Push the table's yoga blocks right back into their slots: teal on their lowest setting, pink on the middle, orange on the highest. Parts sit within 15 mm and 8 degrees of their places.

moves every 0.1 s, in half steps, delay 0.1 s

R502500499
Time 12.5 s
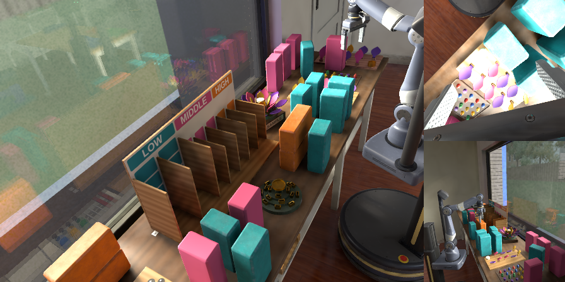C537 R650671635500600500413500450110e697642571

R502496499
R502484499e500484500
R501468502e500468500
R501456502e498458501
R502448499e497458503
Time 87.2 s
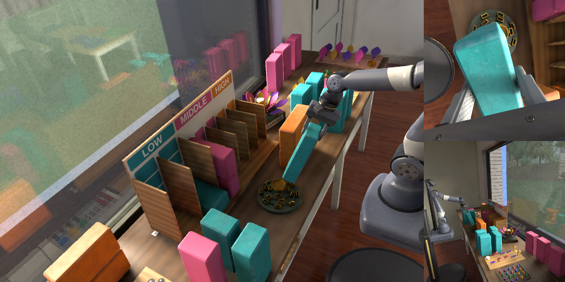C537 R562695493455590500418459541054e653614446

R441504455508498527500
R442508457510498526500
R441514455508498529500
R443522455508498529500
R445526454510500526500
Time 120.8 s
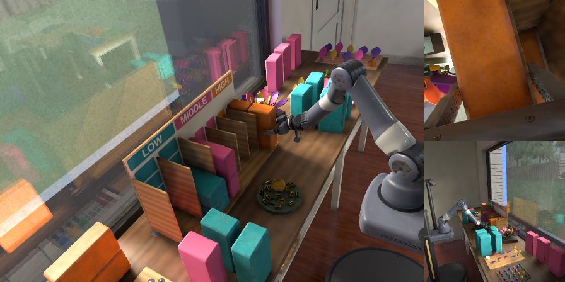C537 R534742583425542550445500417089e603647515

R530484478
R548474468
R558466460498502501500
R554446461494510502500
R540426469489516504516
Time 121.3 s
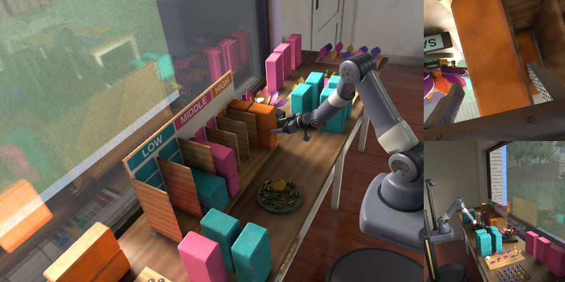C537 R545736576425543551443499418089e609640511

R520412478485522505500
R503410490483526506500
R492418501483528506500
R486424509483528506500
R482432515483528506500
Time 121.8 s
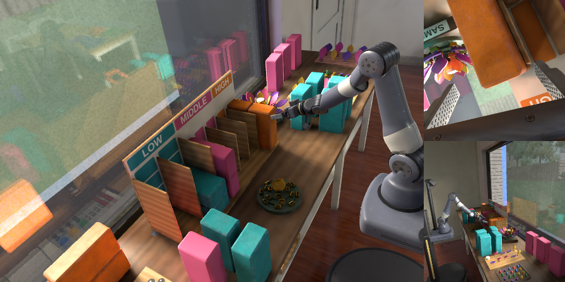C537 R547711573437548562425483437105e617623489

R482438521485528505500
R481446524485528505500
R481450524487528505500
R485462518489522504500
R491476512494514502500
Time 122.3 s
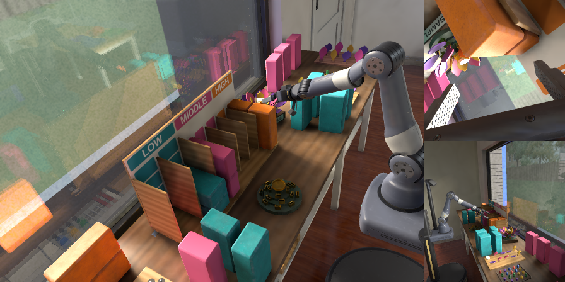C537 R541697579451554569413472460105e617621484

R498488507498508501500
hold
hold
hold
B500498500
B501493500
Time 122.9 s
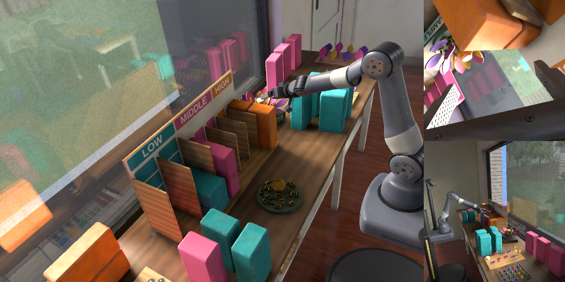C537 R541696580454554570411471464105e616621484

B501486500
B502478500
B502470500
B502464500
B503457499
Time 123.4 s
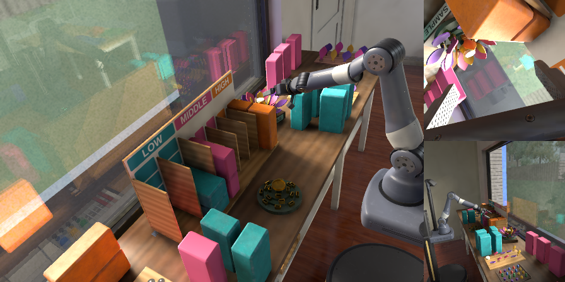C537 R546696589454554570411471464105e623621496

B504452499
R501500502 B504447500
B504441500
B505437499
B505433499
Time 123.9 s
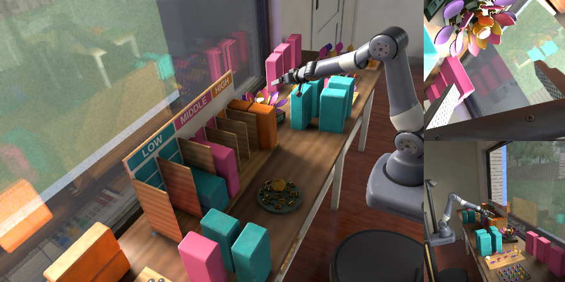C537 R560696611454554570411471464105e635621516

B505432500
B505432500
B505431499
B505428499
B506429500
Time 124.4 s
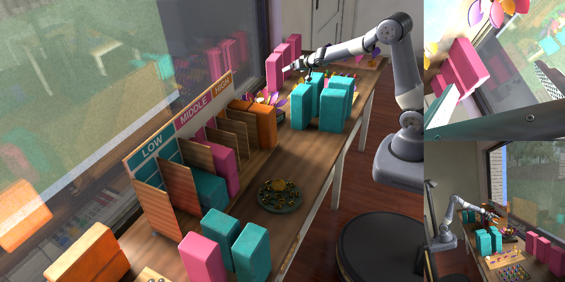C537 R579696644454554570411471464105e654621548

B506432500
B505435500
B504439499
B504443499
B504447500
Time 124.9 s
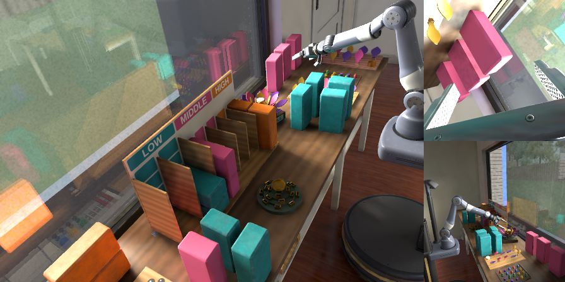C537 R598696677454554570411471464105e673621580

B504453500
B503458500
B502465500
B502473500
B502480499
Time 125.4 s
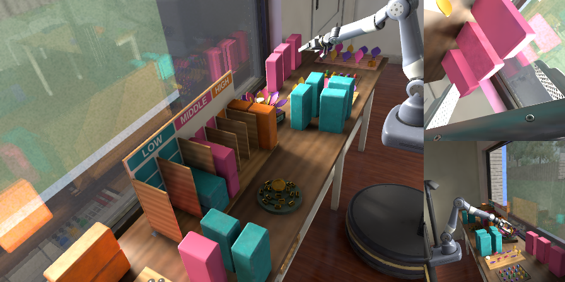C537 R611696698454554570411471464105e685621602

B501487500
hold
B502495500
B505487499
B509476500
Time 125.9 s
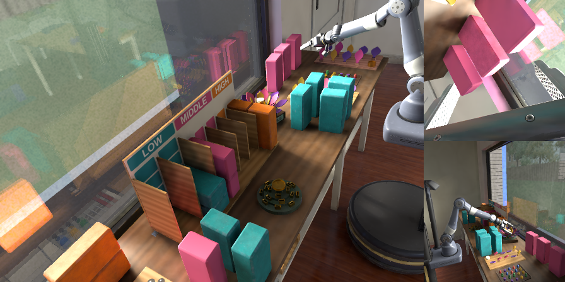C537 R614696704454554570411471464105e689621610

B513467500
B516458500
B519451500
B522445500
B523442500
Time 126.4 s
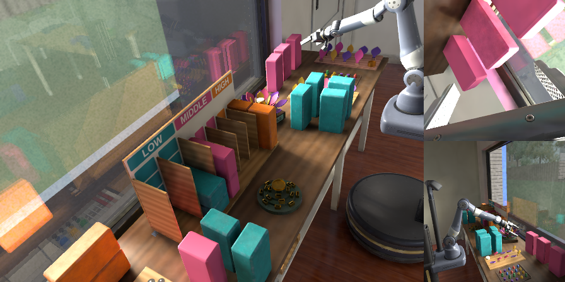C537 R620696727454554570411471464105e695621635

B523439500
B524439500
B524440500
B522444501
B520448501
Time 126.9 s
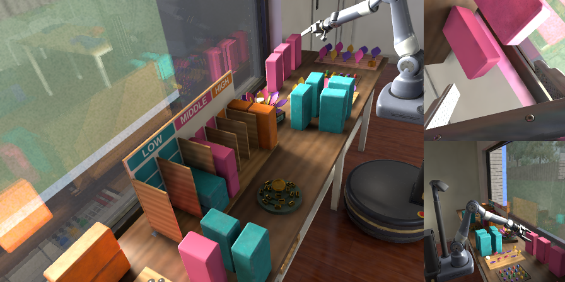C537 R627696759454554570411471464105e702621663

B518453500
B515461499
B512469500
B508479500
B504489500
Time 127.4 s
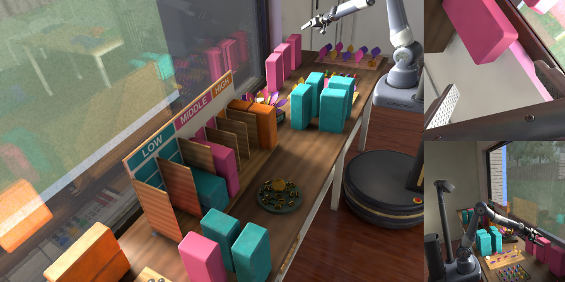C537 R634696786454554570411471464105e709621690

hold
hold
hold
hold
hold
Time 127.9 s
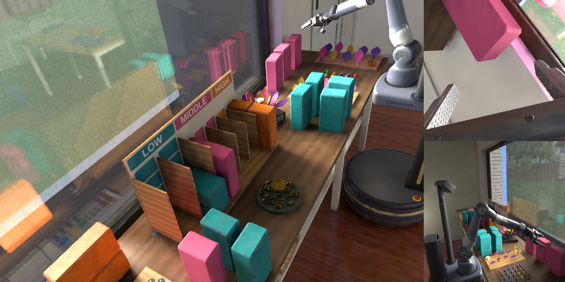C537 R634696787454554570411471464105e709621690

R495502504496506501500
R487506511491512503500
R477510519487520505500
R472514523485526505500
R470516522483528506500
R471514521484528508500
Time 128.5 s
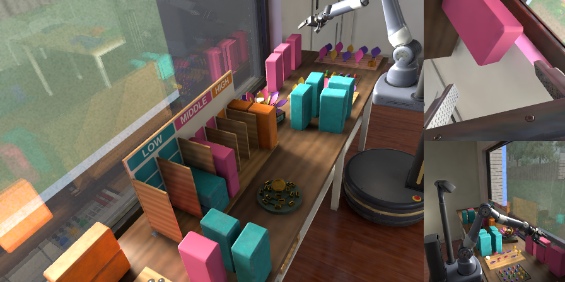C537 R629698791462560571408465480105e703625694

R473514518484528508500
R470516517486528507500
R470518517486530507500
R471518515486528507500
R471516513488528507500
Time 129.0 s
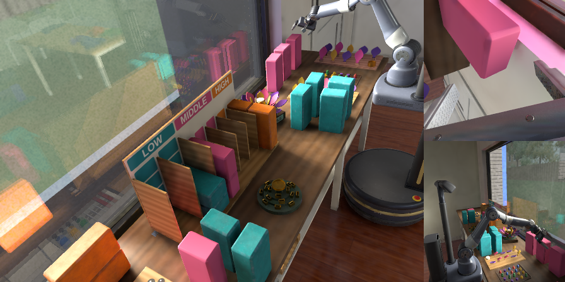C537 R620704796479569569411458515105e690636702

R472516512488530507500
R472516510488530507500
R474516510488528507500
R481514507489522506500
R489508504495514504500
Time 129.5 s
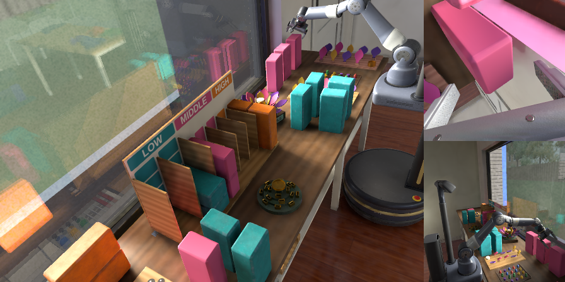C537 R612708799491576564420456541105e680647708

R496502499499506503500
hold
hold
hold
R504512511
R508528521
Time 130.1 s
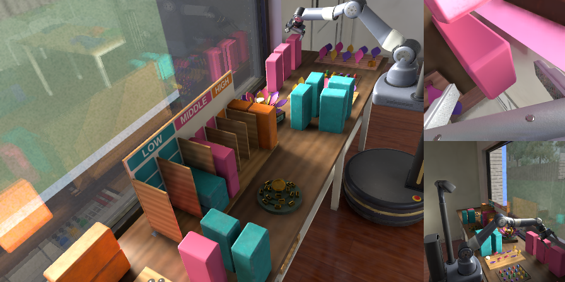C537 R610710800494578563424456547105e678651710

R509540531
R507540536
R504540535
R503538531
R504526522
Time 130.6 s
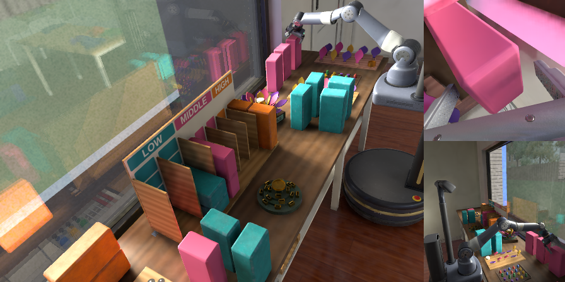C537 R612720808494578563424456547105e676658715

R504514511500500500496
R510504498
R519502489500500500495
R531500480
R538500476500500500496
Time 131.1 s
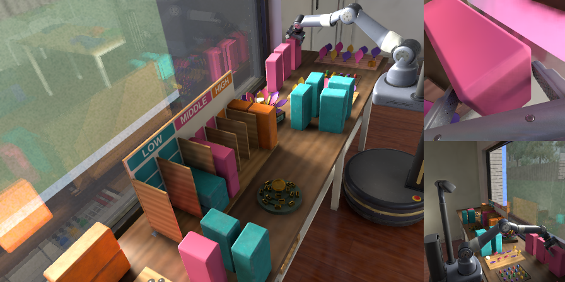C537 R614724810494578563424456547099e677659717

R540504475
R539504477500500500496
R539504477
R538500476500500500497
R538500476
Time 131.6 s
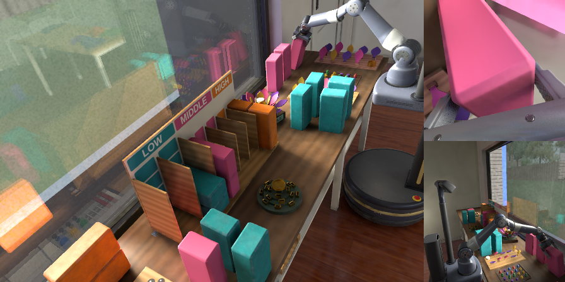C537 R624725804494578563424456547091e683648712

R537500478500500500496
R530500483
R521500486
R512498491
hold
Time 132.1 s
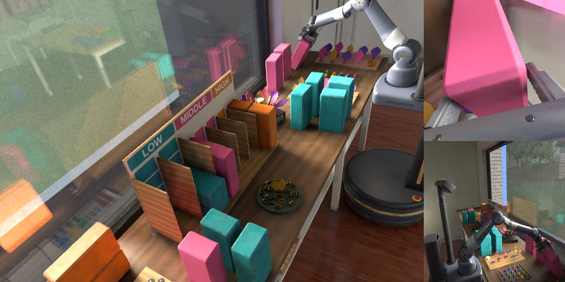C537 R632726799494577563423456547084e688641709

R502498499
R502498499498500501469
hold
R502498499500500500500
hold
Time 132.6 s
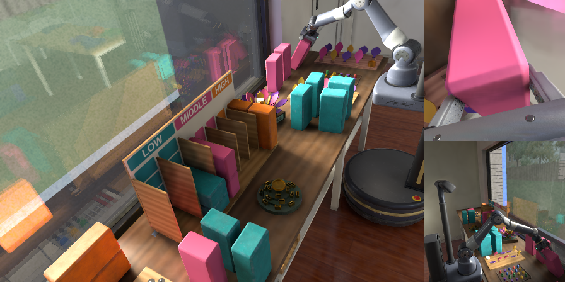C537 R632726799494578562424456547072e688641709

hold
hold
R502498499500500500496
hold
hold
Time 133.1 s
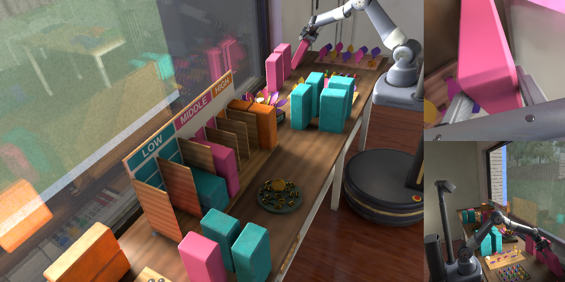C537 R632726799494578562423456547055e688641709

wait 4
R503496497
hold
hold
hold
R502480499
R506458498
